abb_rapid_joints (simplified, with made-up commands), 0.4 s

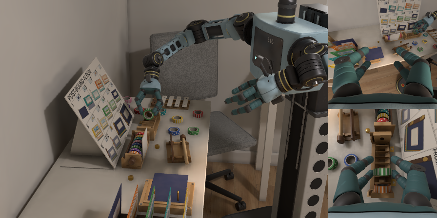R joints 56 66 -72 101 -77 45 -135, 512 -192 73, 28 61 -74, 91 -42 0, 35, tips 19 -26 131, 19 26 131, -19 27 131, -19 -27 131. L joints 62 126 -59 132 150 -39 38, 400 329 318, 65 -54 -53, -64 -77 0, 56, tips 19 36 131, 19 -36 131, -19 -36 131, -19 36 131. Torso joints 683. Base. Camera 942 1350 814, -28 -87 -42, -95 31 0
T_ROB_R: MoveAbsJ [55.8,65.6,-72.3,101.0,-77.2,44.7,-134.8], v10, fine, tool0;
T_ROB_R: g_MoveTo 35.4;
T_ROB_R: Set_thumb [18.6,-25.7,131.5];
T_ROB_R: Set_index [18.6,25.8,131.3];
T_ROB_R: Set_middle [-18.6,27.5,131.2];
T_ROB_R: Set_ring [-18.6,-27.0,131.0];
T_ROB_L: MoveAbsJ [62.4,126.1,-58.7,131.9,149.5,-39.5,37.7], v10, fine, tool0;
T_ROB_L: g_MoveTo 56.3;
T_ROB_L: Set_thumb [18.6,36.4,131.0];
T_ROB_L: Set_index [18.6,-36.1,130.9];
T_ROB_L: Set_middle [-18.6,-36.2,131.0];
T_ROB_L: Set_ring [-18.6,36.3,131.0];
Set_torso [683.3];
Set_base [0.0,0.0,0.0];

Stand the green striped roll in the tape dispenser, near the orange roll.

T_ROB_R: MoveAbsJ [56.4,64.1,-73.5,100.0,-80.0,45.9,-132.5], v20, fine, tool0;
T_ROB_R: Set_thumb [18.6,-26.1,131.2];
T_ROB_R: Set_index [18.6,25.9,130.9];
T_ROB_R: Set_middle [-18.6,2.5,123.2];
T_ROB_R: Set_ring [-18.6,-4.0,124.0];
T_ROB_L: g_MoveTo 56.8;
T_ROB_L: Set_thumb [18.6,36.6,131.0];
T_ROB_L: Set_index [18.6,-36.6,130.2];
T_ROB_L: Set_middle [-18.6,-36.3,131.0];
T_ROB_L: Set_ring [-18.6,36.7,131.0];
